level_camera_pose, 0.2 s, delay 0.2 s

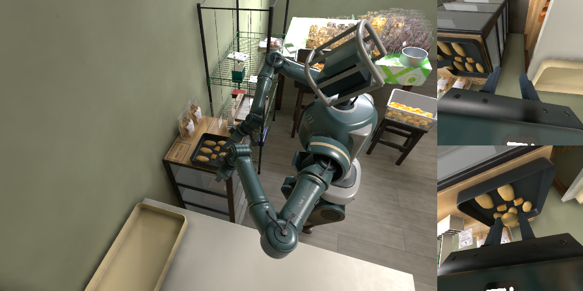R -31 897 820, -61 78 11, -35 -14 -92, 33. L -55 826 581, -36 91 21, -50 0 -87, 42. Base. Camera 1874, -6 74 67, 100 8 0
R492724455439578511465486408033 L486707395464591521450500413042 B500500500

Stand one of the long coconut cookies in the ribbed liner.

R494711468443579477444443440031 L486706395464591521450500413042
